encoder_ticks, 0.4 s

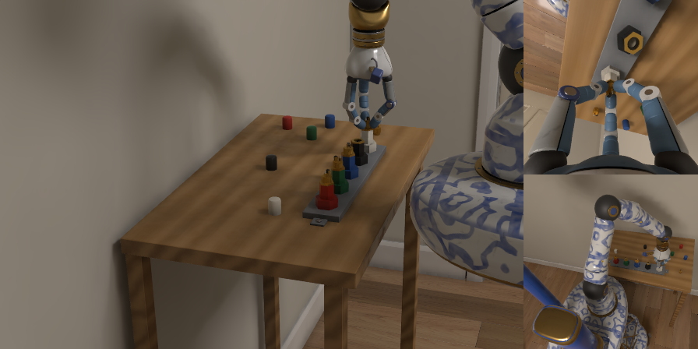R joints 5 30 -39 118 29 41 -57, 377 -243 72, 0 0 -100, 99 -10 0, 10, tips 0 -13 146, 11 6 146, -11 7 146. Torso joints 511. Base. Camera -12 1306 625, 34 -86 -38, -93 -35 -3
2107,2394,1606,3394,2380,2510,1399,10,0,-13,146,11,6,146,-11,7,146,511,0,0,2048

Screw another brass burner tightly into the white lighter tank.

2002,2453,1468,3391,2498,2558,1881,0,0,5,135,-11,-7,130,11,-6,130,511,0,0,2048
